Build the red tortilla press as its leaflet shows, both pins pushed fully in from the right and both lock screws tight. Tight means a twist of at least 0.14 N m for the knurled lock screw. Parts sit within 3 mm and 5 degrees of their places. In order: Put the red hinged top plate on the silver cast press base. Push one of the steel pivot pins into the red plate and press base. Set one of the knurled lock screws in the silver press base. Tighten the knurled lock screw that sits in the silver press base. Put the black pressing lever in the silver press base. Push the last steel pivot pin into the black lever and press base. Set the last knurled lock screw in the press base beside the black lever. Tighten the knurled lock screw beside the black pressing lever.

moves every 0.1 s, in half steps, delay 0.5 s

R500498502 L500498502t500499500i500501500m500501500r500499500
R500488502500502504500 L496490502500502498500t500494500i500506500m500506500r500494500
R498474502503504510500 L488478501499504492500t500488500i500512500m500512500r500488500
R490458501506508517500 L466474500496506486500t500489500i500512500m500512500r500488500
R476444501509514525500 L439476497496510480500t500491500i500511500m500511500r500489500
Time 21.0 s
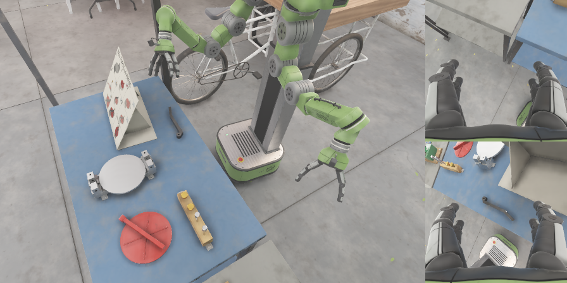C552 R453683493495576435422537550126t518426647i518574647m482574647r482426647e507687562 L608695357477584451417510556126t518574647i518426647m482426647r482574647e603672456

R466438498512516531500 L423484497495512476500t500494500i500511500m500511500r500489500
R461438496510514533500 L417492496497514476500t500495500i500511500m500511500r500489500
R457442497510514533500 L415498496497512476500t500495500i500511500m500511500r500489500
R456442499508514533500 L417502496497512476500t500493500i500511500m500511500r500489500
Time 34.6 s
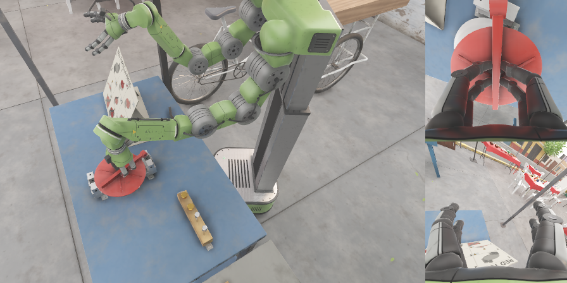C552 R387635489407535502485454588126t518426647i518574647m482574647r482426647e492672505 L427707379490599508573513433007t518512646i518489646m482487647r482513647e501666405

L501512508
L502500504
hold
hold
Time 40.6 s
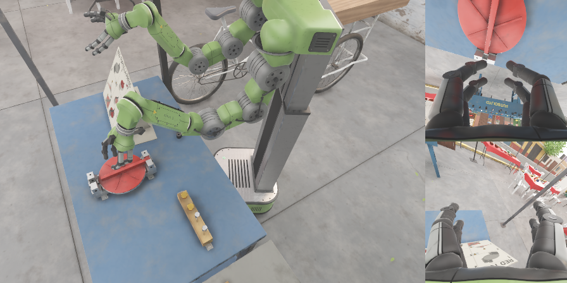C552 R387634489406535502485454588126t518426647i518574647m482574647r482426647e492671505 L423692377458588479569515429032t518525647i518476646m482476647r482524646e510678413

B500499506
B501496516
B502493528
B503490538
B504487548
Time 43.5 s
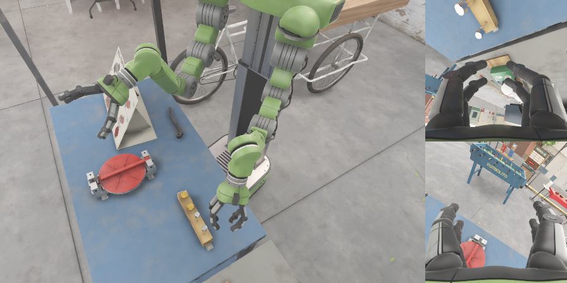C552 R417634376432535436427454552126t518426647i518574647m482574647r482426647e480671461 L522691321484586452598517499032t518525647i518476646m482475647r482524646e559679410

L448520556483488490500
L450528554484488488500
L452534552484488488500
L453540544485488490500
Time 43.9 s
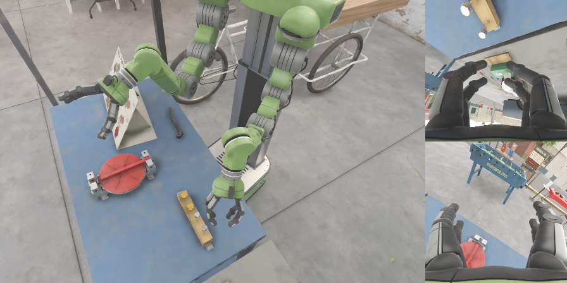C552 R417634376432535436428454552126t518426647i518574647m482574647r482426647e480671461 L519688325489584446599514502032t518525647i518476646m482475647r482524646e556681414

L456546533485490490500
L469542514489494493500
L488534497494498497500
L497518494498500498500
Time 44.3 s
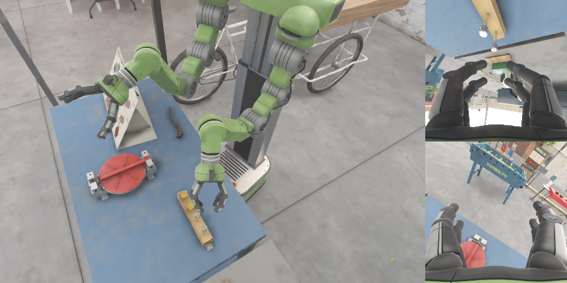C552 R417634376432535436427454552126t518426647i518574647m482574647r482426647e480671461 L508693337501577436599507510032t518525647i518476646m482475647r482524646e552686424

L502504498500500500500
L502498502
hold
L500500502
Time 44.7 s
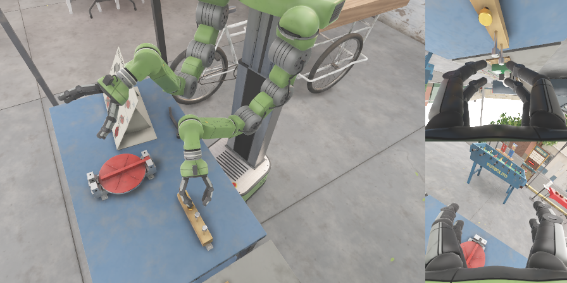C552 R417634376432535436427454552126t518426647i518574647m482574647r482426647e480671461 L499702343512569428598501517032t518525647i518476646m482475647r482524646e548690430

L501506494
L504512485
L506518481
L506520479
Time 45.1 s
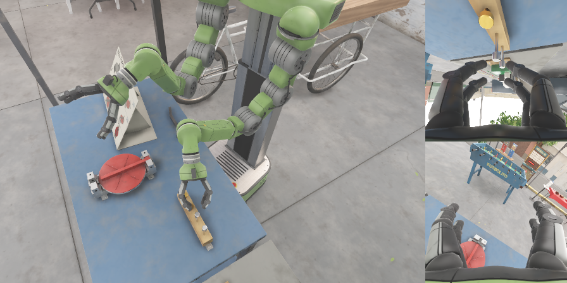C552 R417634376432535436427454552126t518426647i518574647m482574647r482426647e480671461 L499704342513568428598500518032t518525647i518476646m482475647r482524646e548690430

L504518481
L504514485
L503510490
L501506494
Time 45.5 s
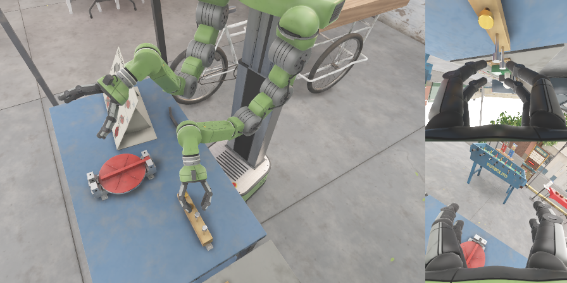C552 R417634376432535436427454552126t518426647i518574647m482574647r482426647e480671461 L499706340513568428598500518032t518525647i518476646m482475647r482524646e548690429

hold
hold
Lt500497500i500502500m500503500r500498500
Lt500491500i500508500m500508500r500492500
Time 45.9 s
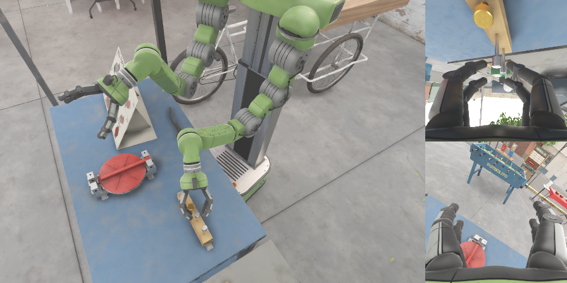C552 R417634376432535436427454552126t518426647i518574647m482574647r482426647e480671461 L500710336513568428598500518032t518525647i518476646m482475647r482524646e549691428

Lt500488500i500512500m500512500r500488500
Lt500492500i500508500m500508500r500492500
Lt500492497i500511496m500512496r500489496
Lt500483491i500525487m500523488r500477488
Lt500474485i500536477m500533479r500467479
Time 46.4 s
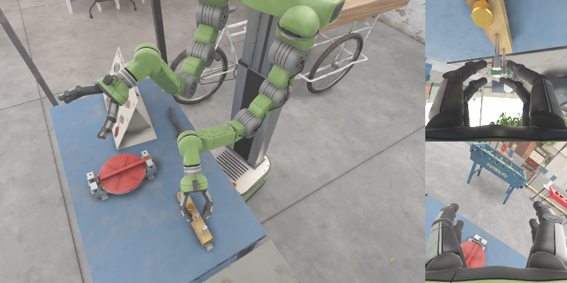C552 R417634376432535436427454552126t518426647i518574647m482574647r482426647e480671461 L500711334513568428598500518032t518524647i518476646m482476647r482524646e549691427

Lt500474485i500536478r500474483
Lt500473485i500538477m500528482r500473483
hold
hold
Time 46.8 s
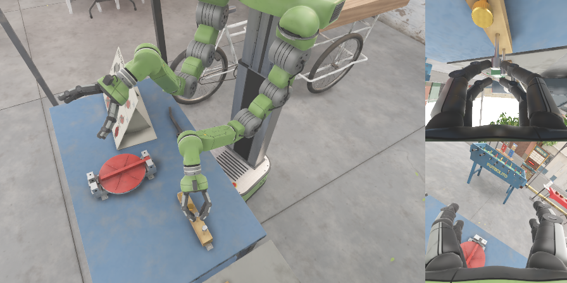C552 R417634376432535436427454552126t518426647i518574647m482574647r482426647e480671461 L500711334513568428598500518014t518515647i518484647m482487646r482513646e549691428

L502488502
L502474502
L500460502
L500448504
L498442504507502507500
